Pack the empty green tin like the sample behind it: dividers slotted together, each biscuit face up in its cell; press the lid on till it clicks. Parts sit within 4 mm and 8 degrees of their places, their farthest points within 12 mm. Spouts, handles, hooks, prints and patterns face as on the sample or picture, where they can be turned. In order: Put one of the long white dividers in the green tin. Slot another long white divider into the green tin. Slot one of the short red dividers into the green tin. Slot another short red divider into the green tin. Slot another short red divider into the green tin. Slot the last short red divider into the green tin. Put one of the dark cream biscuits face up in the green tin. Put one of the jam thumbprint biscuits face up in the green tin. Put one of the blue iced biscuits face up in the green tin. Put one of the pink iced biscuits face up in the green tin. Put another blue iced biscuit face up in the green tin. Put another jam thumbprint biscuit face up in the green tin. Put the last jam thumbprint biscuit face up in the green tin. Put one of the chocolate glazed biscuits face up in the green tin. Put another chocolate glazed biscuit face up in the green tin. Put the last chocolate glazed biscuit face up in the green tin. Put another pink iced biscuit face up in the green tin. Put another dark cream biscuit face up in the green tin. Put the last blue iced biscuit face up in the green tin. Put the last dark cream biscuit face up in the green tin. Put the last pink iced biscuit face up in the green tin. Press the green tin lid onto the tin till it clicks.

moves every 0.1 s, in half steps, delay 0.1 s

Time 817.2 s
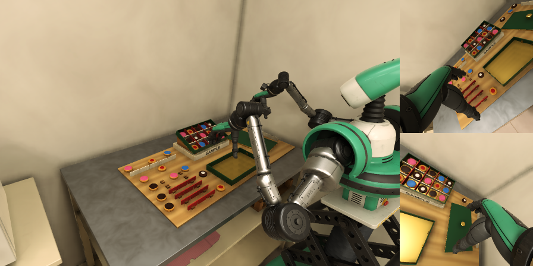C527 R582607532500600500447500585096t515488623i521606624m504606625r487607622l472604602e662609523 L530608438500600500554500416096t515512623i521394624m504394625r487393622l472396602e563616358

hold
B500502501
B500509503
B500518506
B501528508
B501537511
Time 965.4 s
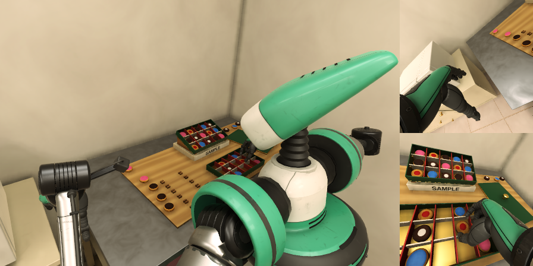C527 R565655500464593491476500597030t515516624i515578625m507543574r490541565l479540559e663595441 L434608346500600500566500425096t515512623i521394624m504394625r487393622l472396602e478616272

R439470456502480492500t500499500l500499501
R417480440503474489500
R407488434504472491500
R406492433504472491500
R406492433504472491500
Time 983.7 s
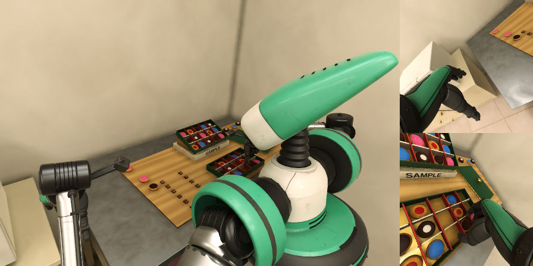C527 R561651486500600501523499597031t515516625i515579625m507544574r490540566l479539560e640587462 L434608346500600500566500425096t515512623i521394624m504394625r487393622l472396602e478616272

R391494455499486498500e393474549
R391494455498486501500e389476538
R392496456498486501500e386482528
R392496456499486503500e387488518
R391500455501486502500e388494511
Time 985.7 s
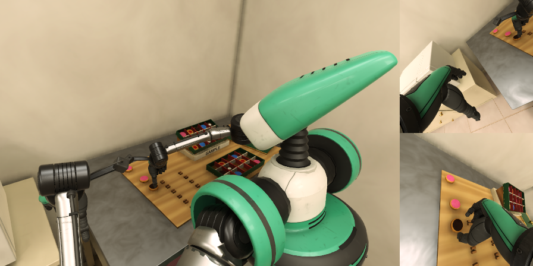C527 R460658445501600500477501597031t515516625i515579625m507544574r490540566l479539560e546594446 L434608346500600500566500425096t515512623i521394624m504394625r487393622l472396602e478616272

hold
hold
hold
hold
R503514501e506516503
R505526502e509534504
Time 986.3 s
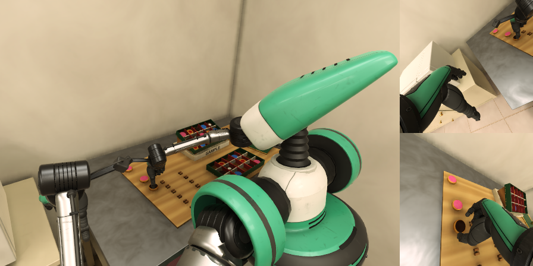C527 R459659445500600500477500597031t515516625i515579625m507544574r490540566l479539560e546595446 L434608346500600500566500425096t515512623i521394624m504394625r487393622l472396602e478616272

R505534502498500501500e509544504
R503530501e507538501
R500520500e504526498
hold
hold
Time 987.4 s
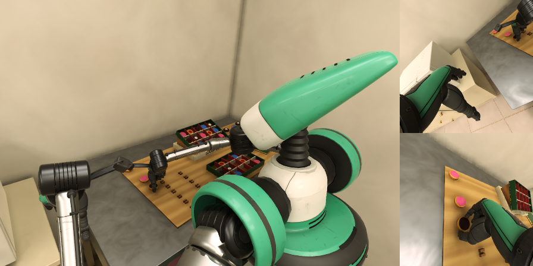C527 R460664446500600500477500597023t515520625i514573626m507544574r490540566l479539560e547603446 L434608346500600500566500425096t515512623i521394624m504394625r487393622l472396602e478616272

Rt501509498i502489498m500500497r500500497l501500497
hold
Ri501489498m500500497r500500497
Rm500500497r500500497l501500497
Rm500500497
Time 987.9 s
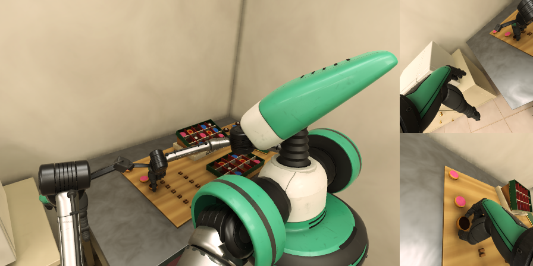C527 R460664446500600500477500597022t515522624i515573625m507544571r490540563l479539557e547603446 L434608346500600500566500425096t515512623i521394624m504394625r487393622l472396602e478616272

Rm500500497r500500497
Rm500500497r500501497l500500498
hold
R501492497m500500497r500501498l500501498
R502474499
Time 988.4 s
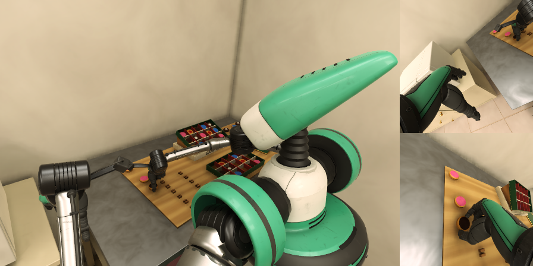C527 R460664446500600500477500597022t515522624i514573625m507544566r490541558l479539553e547602446 L434608346500600500566500425096t515512623i521394624m504394625r487393622l472396602e478616272

R508454507m500501497r500501498
R522444515500504500500
R547450531500510500500t500509498r499501499l500501499
R574464548500514500500
R593476561500516500500
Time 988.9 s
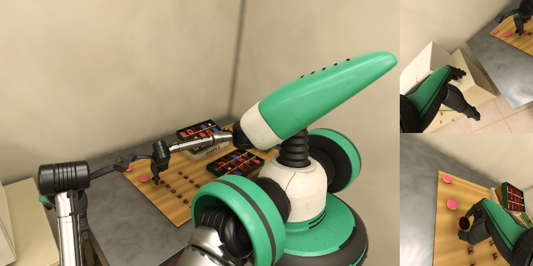C527 R466654449500600500481500598022t515521624i514572625m507545563r490542557l479541551e554598454 L434608346500600500566500425096t515512623i521394624m504394625r487393622l472396602e478616272

R600484566500516500500r500501499l500501499
R601488568499518498500
R600492566499518498500
R600496566499518498500e588494541
R600496566499516498500e592490534
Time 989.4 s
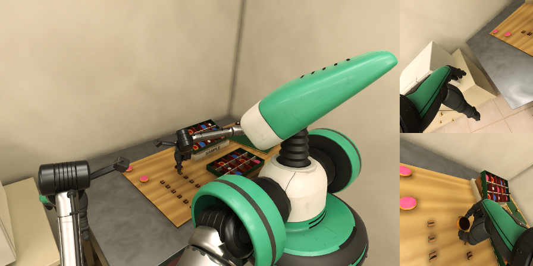C527 R491650466499600500495500600022t515521624i514572625m507545563r490543556l478542551e576598467 L434608346500600500566500425096t515512623i521394624m504394625r487393622l472396602e478616272

R601498568499516498500e593492529
R600498566500518500500e594496522
R600502566502518499500e593498516
R599500565501518497500e593492508
R600504566499516498500
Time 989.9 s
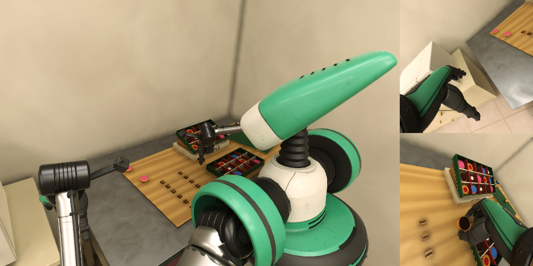C527 R516650482499600500510500600022t515521624i514572625m507545563r490543556l478542550e600597472 L434608346500600500566500425096t515512623i521394624m504394625r487393622l472396602e478616272

R600504566500516500500
R599510565500516500500
R596514564499518498500
R582518555499516498500
R560520540501512497500
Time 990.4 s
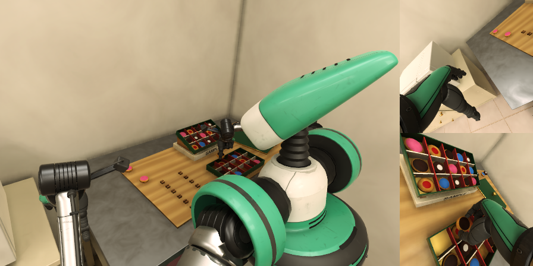C527 R541652499499600499524501597022t515521624i514572625m507545563r490543556l478542550e621597470 L434608346500600500566500425096t515512623i521394624m504394625r487393622l472396602e478616272

R535516522502506499500e524496494
R515508510
hold
hold
hold
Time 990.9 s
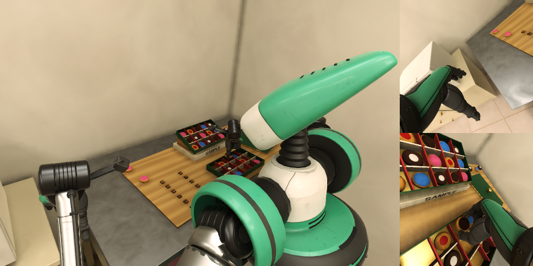C527 R547655503500600500528500596022t515521624i514572625m507545563r490543556l478542550e625596469 L434608346500600500566500425096t515512623i521394624m504394625r487393622l472396602e478616272

hold
R500506496
R498512492t500507499i501493499
Rt500502500i500498500
Rt500499500i500501500
R500500500t500499500i500501500
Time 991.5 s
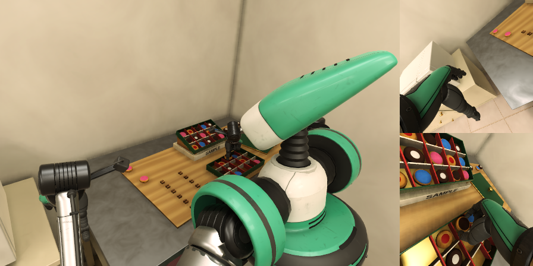C527 R547657502500600500528500596024t515520624i514573626m507545563r490543556l478542550e624597469 L434608346500600500566500425096t515512623i521394624m504394625r487393622l472396602e478616272

Rt500498500i500502500
Rt500498500i500502500
Rt500497500i500503500
Rm500499505r500498503l500499501
Rm500498507r500498506l501498505
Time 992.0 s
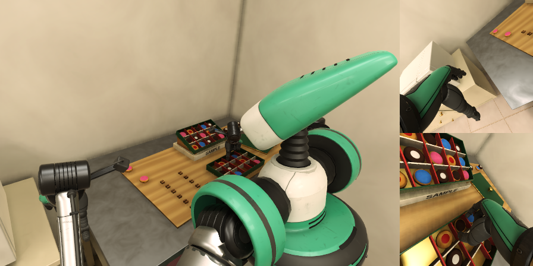C527 R547657502500600500528500596029t515517624i514576625m507545564r490542556l478542551e624597469 L434608346500600500566500425096t515512623i521394624m504394625r487393622l472396602e478616272

Rm500498508r500499504l500498504
Rm499500506r500501505l501499506
Ri501500500m499501504r500500505
Rl501500504
Rm500500502r500499503l500500502
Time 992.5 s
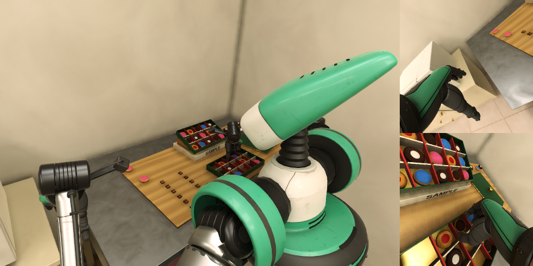C527 R547657502500600500528500596029t515517624i515577626m506544573r490541565l479539558e624597469 L434608346500600500566500425096t515512623i521394624m504394625r487393622l472396602e478616272

hold
hold
R491484496500498500500t500498500i500502500
R475470488500494500500
R445466475500484500500
R418478463500474500500
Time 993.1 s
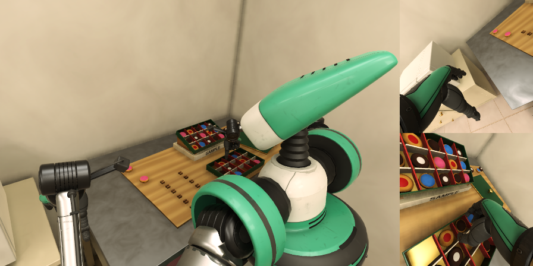C527 R542652500500600500523500597031t515515624i515579626m506543574r490540566l479539559e621596470 L434608346500600500566500425096t515512623i521394624m504394625r487393622l472396602e478616272

R400486454500470500500e430498513
R395490453500468500500e422496511
R395492453500468500500e420498507
R397496453500468500500e420502503
R395498454500470500500e419502498
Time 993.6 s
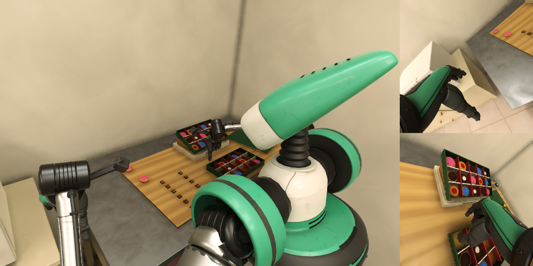C527 R516650488501600500496500600031t515515624i515579625m506543574r490540566l479539559e602596472 L434608346500600500566500425096t515512623i521394624m504394625r487393622l472396602e478616272

R395498453501470502500e421504493
R395500453501470502500e421504488
R396502452499468503500e421502484
R397504453500468500500e421502479
R395504454500468500500e422502474
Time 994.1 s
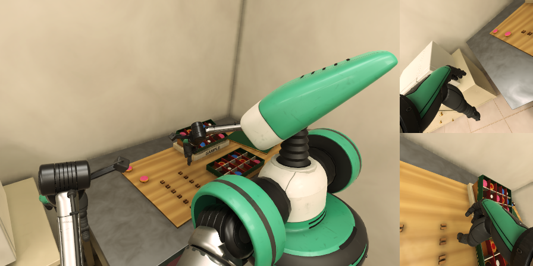C527 R489651476501600500470501595031t515515624i515579626m506543574r490540566l479539559e581597469 L434608346500600500566500425096t515512623i521394624m504394625r487393622l472396602e478616272

R395504454501470502500e421504468
R395506454501470502500e425504463
R397510453501470502500e424506457
R397514453501468502500e424508453
R398516455499468503500e427510446
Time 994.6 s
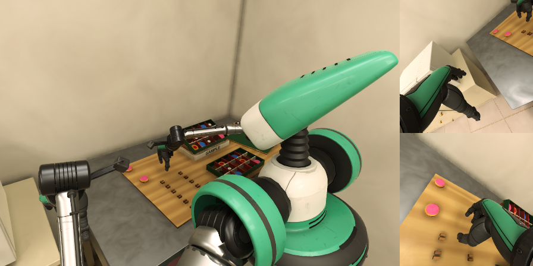C527 R463653465501600500445500584031t515515624i515579626m506543574r490540566l479539559e561598459 L434608346500600500566500425096t515512623i521394624m504394625r487393622l472396602e478616272

R405522459499470503500
R426522469501478502500
R453526480501484502500
R477516492
hold
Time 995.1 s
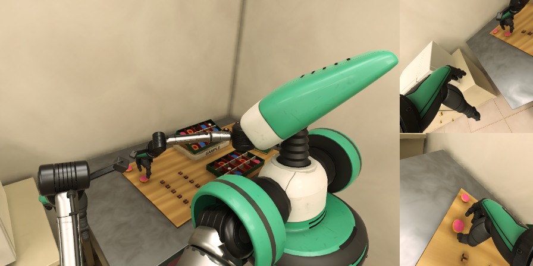C527 R447658458501600500431501573031t515515624i515579626m506543574r490540566l479539559e549601448 L434608346500600500566500425096t515512623i521394624m504394625r487393622l472396602e478616272

hold
hold
hold
R504512500
R506524499
R504532500
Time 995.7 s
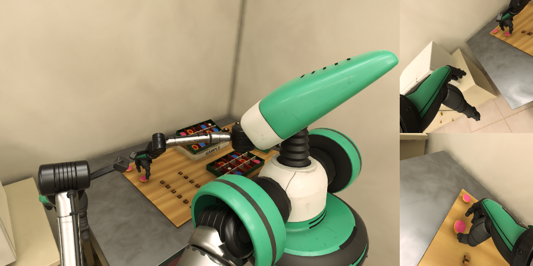C527 R447660458500600500431500573031t515515624i515579626m506543574r490540566l479539559e549602448 L434608346500600500566500425096t515512623i521394624m504394625r487393622l472396602e478616272

R503530501
R500520500
hold
hold
Rt501503500i500497500
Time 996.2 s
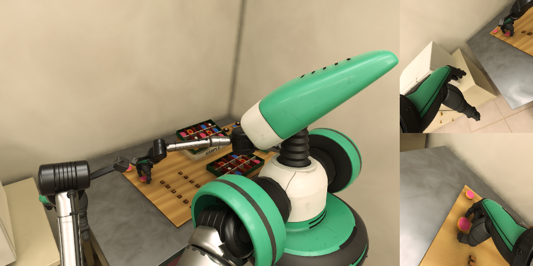C527 R447665458500600500431500573031t515515624i515578625m506543574r490540566l479539559e549604447 L434608346500600500566500425096t515512623i521394624m504394625r487393622l472396602e478616272

Rt500509500i500492500
Rt500502500i500498500
Rt500506499i500494499m500500498r500500498l500500499
Rt501509498i501491498m500500497r500500497l501500497
Rt501509499m500500497r500500497
Rm500500497r500500497l501501497
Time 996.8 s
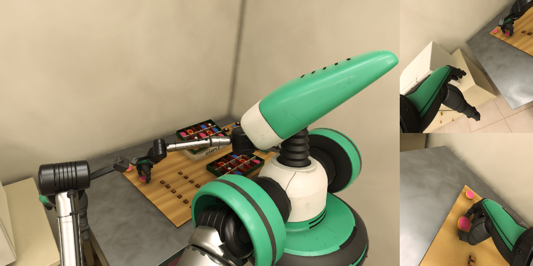C527 R447665458500600500431500573022t515522624i515573625m506543572r490540564l479539557e549604447 L434608346500600500566500425096t515512623i521394624m504394625r487393622l472396602e478616272

Rt500507499m500500497r500500497
Rm500500497r500500497l500500498
Rm500500497r500500497l500500498
R500490500
R502472499m500500497r500501497l500501498
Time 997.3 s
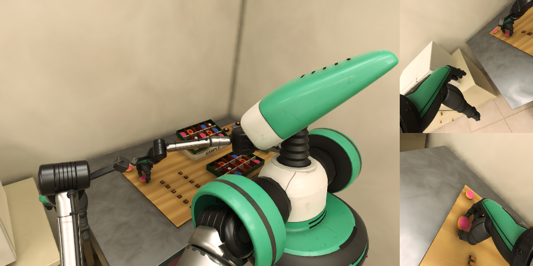C527 R447665458500600500431500573022t515522624i515573625m506544567r490540560l479540554e549604447 L434608346500600500566500425096t515512623i521394624m504394625r487393622l472396602e478616272

R511454503
R524446507m500500497l500501498e524470532
R551454518m500501498r499501499e548472551
R581464527e575480566
R603476535e598488572
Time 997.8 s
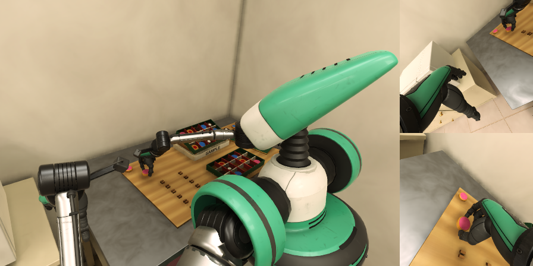C527 R454654460500600500431500573022t515522624i515573625m506544564r490541557l478541551e558599457 L434608346500600500566500425096t515512623i521394624m504394625r487393622l472396602e478616272

R614482538t501507499m500501499r500501499e606490565
R614488538e608492555
R613492536e609494545
R613496536e610496536
R613494536e614494525
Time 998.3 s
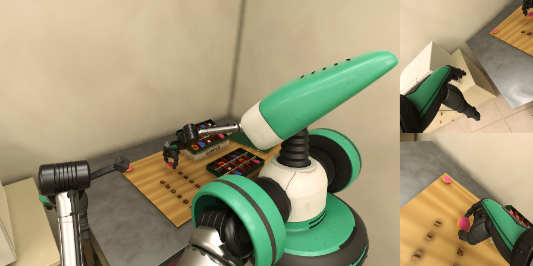C527 R482651469499600500431499573023t515522624i515573625m506545563r490542556l478542551e586597470 L434608346500600500566500425096t515512623i521394624m504394625r487393622l472396602e478616272

R614494538e615494515
R614498538e617494507
R614502538e617494498
R611502537e617494489
R611500537e616492478
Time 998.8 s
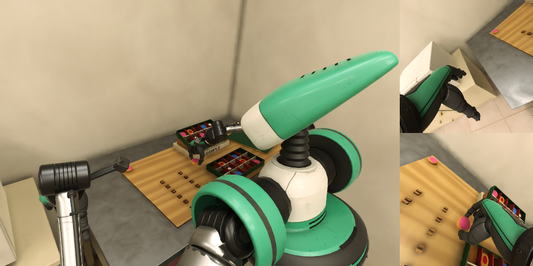C527 R510650478499600500431499573023t515522624i515573625m506545563r490542556l478542551e615595471 L434608346500600500566500424096t515512623i521394624m504394625r487393622l472396602e478616272

R613504536e615490469
R611502537
R610508536
R609508537
R608514535
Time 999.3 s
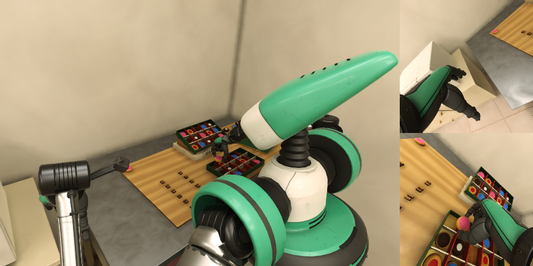C527 R538651487499600500431500573023t515522624i515573625m506545563r490542556l478542551e643593461 L434608346500600500566500425096t515512623i521394624m504394625r487393622l472396602e478616272

R594516531
R569520522
R539516513
R515510508
R504502503
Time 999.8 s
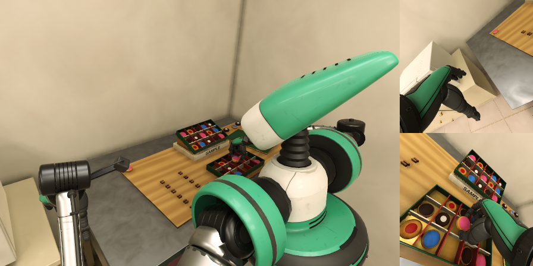C527 R556655493500600500431500573023t515522624i515573625m506545563r490542556l478542551e654592452 L434608346500600500566500425096t515512623i521394624m504394625r487393622l472396602e478616272

R500500500
hold
hold
R500506496
R501512493t500505499i500495499r500501500
R502512492t500502500i500498500
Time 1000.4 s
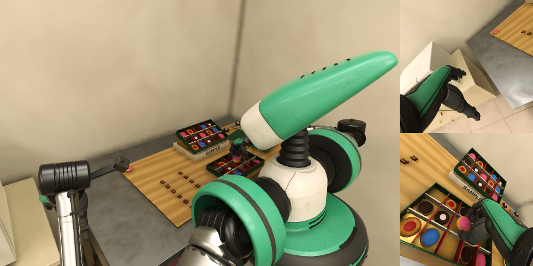C527 R556656492500600500431500573023t515522624i515573625m506545563r490542556l478542551e654592452 L434608346500600500566500425096t515512623i521394624m504394625r487393622l472396602e478616272

Rt500499500i500501500r500499500
Rt500499500i500501500r500499500
Rt500498500i500502500
Rt500498500i500502500
hold
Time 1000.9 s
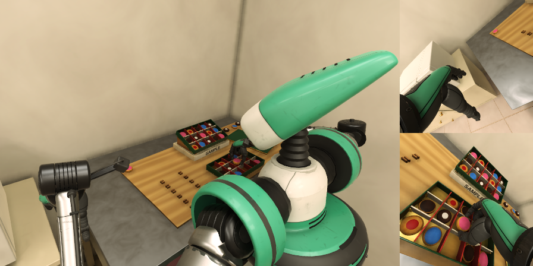C527 R556657492500600500431500573026t515519624i515575625m506545563r490542556l478542551e654592452 L434608346500600500566500425096t515512623i521394624m504394625r487393622l472396602e478616272

Rt500498500m500499505r500499502l501498502
Rt500498500m500499506r500499506l501498506
Ri500501500m500500506
Rm500500506
Rm500499505r500500502l500500502
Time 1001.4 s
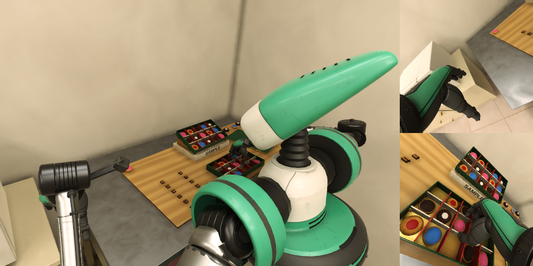C527 R556657492500600500431500573029t515517624i515577625m506544570r490541562l479539557e654592452 L434608346500600500566500425096t515512623i521394624m504394625r487393622l472396602e478616272

Rm500499504r500500502l500500502
Rr500500502
R500488500r500500502l500500502
R500468500
R500442500r500499501
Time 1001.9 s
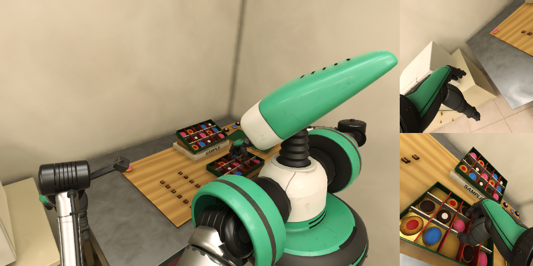C527 R556654492500600500431500573028t515517624i515577625m506543574r490541565l479539560e654592451 L434608346500600500566500425096t515512623i521394624m504394625r487393622l472396602e478616272

R500418500
R499404498r500500501
R500400500
R500412500
R500432500
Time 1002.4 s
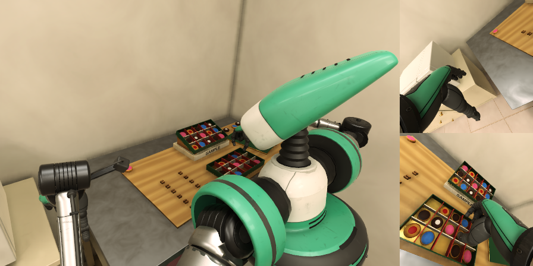C527 R556632492500600500431500573029t515517624i515577625m506543574r490540566l479539560e655590451 L434608346500600500566500425096t515512623i521394624m504394625r487393622l472396602e478616272

R500458500
R500480500
hold
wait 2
B500497500
B500489500
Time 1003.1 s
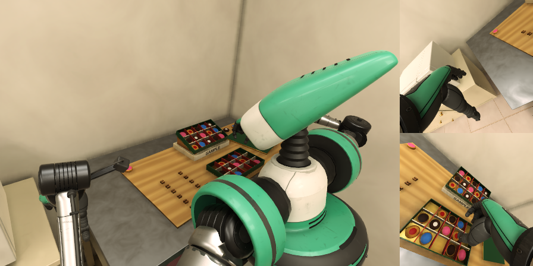C527 R556627492500600500431500573029t515517624i515577625m506543574r490540566l479539560e655589451 L434608346500600500566500425096t515512623i521394624m504394625r487393622l472396602e478616272

B500477500
B500465500
B500455500
B500448500
B500443500
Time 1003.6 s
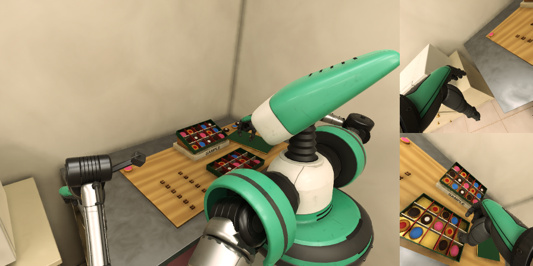C527 R568627501500600500431500573029t515517624i515577625m506543574r490540566l479539560e668589463 L446608356500600500566500424096t515512623i521394624m504394625r487393622l472396602e492616283

B500442500
B500444500
B500450500
B500457500
B500467500
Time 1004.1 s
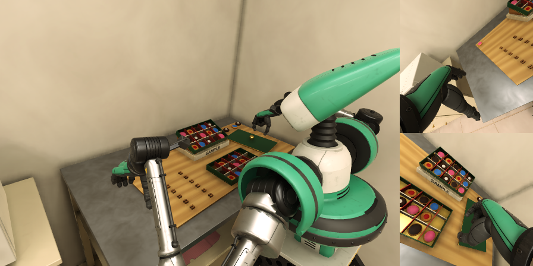C527 R589627520500600499431500573029t515517624i515577625m506543574r490540566l479539560e689589480 L467608374500600500566500424096t515512623i521394624m504394625r487393622l472396602e512616301

B500479500
R495498496502500499500
hold
hold
hold
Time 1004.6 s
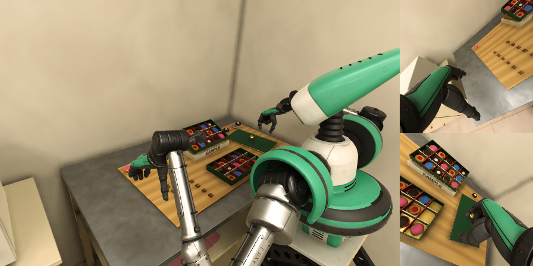C527 R594627524500600500431500573029t515517624i515577625m506543574r490540566l479539560e693589483 L472608378500600500566500425096t515512623i521394624m504394625r487393622l472396602e516616304

R504500503
hold
hold
hold
hold
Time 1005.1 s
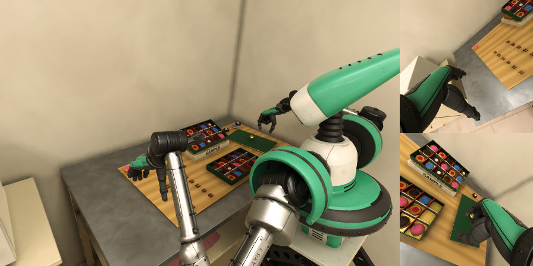C527 R595627524500600500431500573029t515517624i515577625m506543574r490540566l479539560e693589483 L472608378500600500566500424096t515512623i521394624m504394625r487393622l472396602e516616304

R500506500 L500506500e497512506
R501520502e499516503 L499518503e489536517
R499540503499500498500e497532504 L499536503499500498500e484562529
R498554501e499540503 L496550502e486578533
R498558501e500540500 L496558502e489582531
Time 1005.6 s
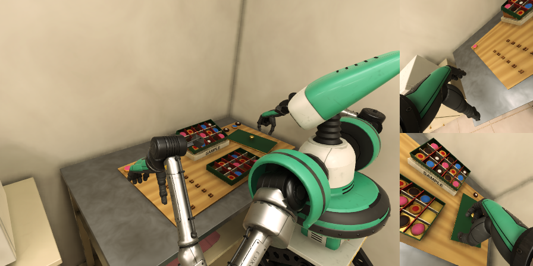C527 R594632524501600500431501573029t515517624i515577625m506543574r490540566l479539560e692594484 L472613379501600499566499425096t515512623i521394624m504394625r487393622l472396602e514627309

R500554500498500501500e502538499 L498554501e490578528
R500548500e500536500 L502546499498500501500e487570526
R500538500e500536500 L502540499e484562525
R500540500e499532498 L500540500e486562524
R500538500e501528497 L500538500e485558522
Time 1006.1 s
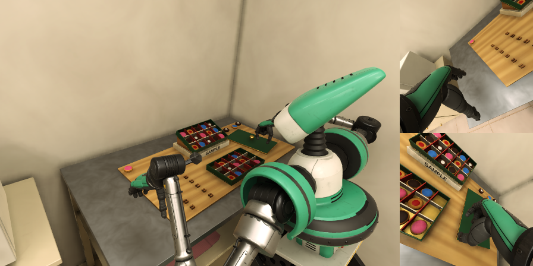C527 R594645524501600499431501573029t515517624i515577625m506543574r490540566l479539560e692604484 L472626379500600499566499425096t515512623i521394624m504394625r487393622l472396602e511645315

R502536499e500526496 L500538500e483558523
R502534499e500522491 L502536499e479560525
R502524499501500502500e500518488 L501526497503500501500e474556528
Re501504486 L503512496e477536520
R501498497503500501500 L503500496e487512509
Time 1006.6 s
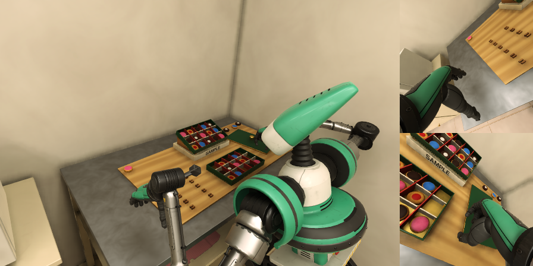C527 R594654524500600499431500573029t515517624i515577625m506543574r490540566l479539560e693608481 L472635379500600500566500425096t515512623i521394624m504394625r487393622l472396602e506658321

hold
hold
hold
hold
R491494516498502501500t500498500i500502500
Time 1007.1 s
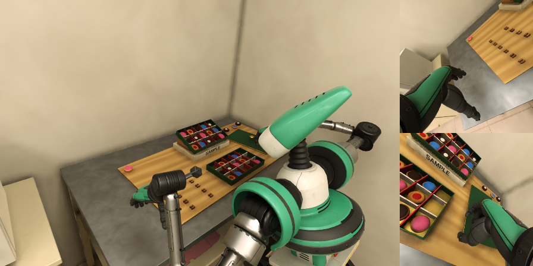C527 R594653524500600501431500573029t515517624i515577625m506543574r490540566l479539560e693607481 L472634378500600500566500425096t515512623i521394624m504394625r487393622l472396602e506658321

R482486535498504501500
R467484561500506500500
R455488581500508500500
R449492594500510500500
R448494597500510500500
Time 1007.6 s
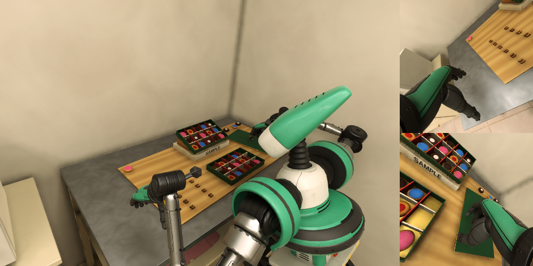C527 R587650537499600500435500576031t515515624i515579625m506543574r490540566l479539560e680625497 L472635378500600500566500425096t515512623i521394624m504394625r487393622l472396602e506658321

R445496596502510499500e398572560
R445500596502510499500e399546548
R445502596502510499500e403528539
R445504596502510499500
R446506598502510499500
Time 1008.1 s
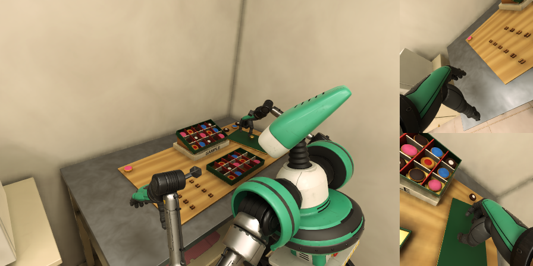C527 R574650561500600498441501581031t515515624i515579625m506543574r490540566l479539560e655637509 L472635378500600500566500425096t515512623i521394624m504394625r487393622l472396602e506658321

R446508598503510501500
R448510597503510501500
R448512597504510500500
R450516596504510500500
R453522589504510500500
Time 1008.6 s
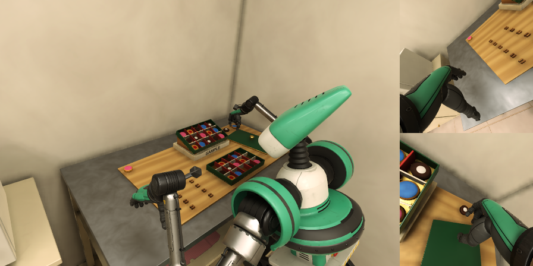C527 R561653585500600498448502586031t515515624i515579625m506543574r490540566l479539560e629633513 L472635378500600500566500425096t515512623i521394624m504394625r487393622l472396602e506658321

R466526567
R477524542504504500500
R492514523
hold
R502498504503502501500
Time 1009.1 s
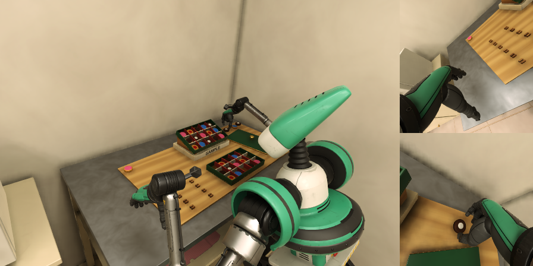C527 R554659597501600499452501588031t515515624i515579625m506543574r490540566l479539560e615628511 L472635378500600500566500425096t515512623i521394624m504394625r487393622l472396602e506658321

hold
hold
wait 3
R501498502
hold
R500498500
